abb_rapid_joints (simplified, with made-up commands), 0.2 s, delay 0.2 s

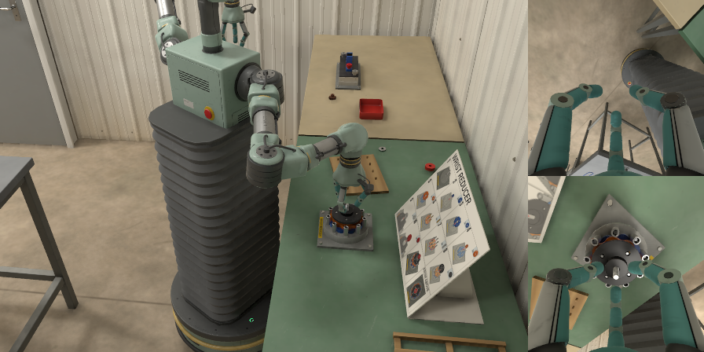R joints 96 143 -100 133 -132 106 3, 39 -539 975, 1 -1 -100, -68 73 -1, 42, tips 0 -29 146, 25 14 146, -25 14 146. L joints 142 52 -119 125 -90 103 -46, 354 250 1196, 0 0 -100, 23 -97 0, 45, tips 0 31 147, 27 -15 147, -27 -15 147. Torso joints 431. Base. Camera -998 -1204 1965, 58 57 -59, 68 -73 -4
T_ROB_R: MoveAbsJ [95.8,143.3,-99.8,132.6,-131.7,106.4,3.2], v10, fine, tool0;
T_ROB_R: g_MoveTo 42.1;
T_ROB_R: Set_thumb [0.0,-28.9,146.1];
T_ROB_R: Set_index [25.4,14.1,146.3];
T_ROB_R: Set_middle [-25.3,14.4,146.1];
T_ROB_L: MoveAbsJ [141.5,52.0,-119.1,124.6,-90.1,102.9,-45.9], v10, fine, tool0;
T_ROB_L: g_MoveTo 45.5;
T_ROB_L: Set_thumb [0.0,30.7,146.9];
T_ROB_L: Set_index [26.6,-15.4,147.1];
T_ROB_L: Set_middle [-26.7,-15.2,146.9];
Set_torso [430.9];
Set_base [0.0,0.0,0.0];

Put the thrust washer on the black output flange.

T_ROB_R: MoveAbsJ [94.2,142.7,-97.1,132.6,-130.0,107.7,3.0], v60, fine, tool0;
T_ROB_R: g_MoveTo 45.1;
T_ROB_R: Set_thumb [0.0,-30.9,146.1];
T_ROB_R: Set_index [26.5,15.2,146.3];
T_ROB_R: Set_middle [-26.9,15.1,146.2];
T_ROB_L: g_MoveTo 45.3;
T_ROB_L: Set_thumb [0.0,30.8,146.9];
T_ROB_L: Set_index [26.7,-15.6,147.1];
T_ROB_L: Set_middle [-26.8,-14.6,146.8];
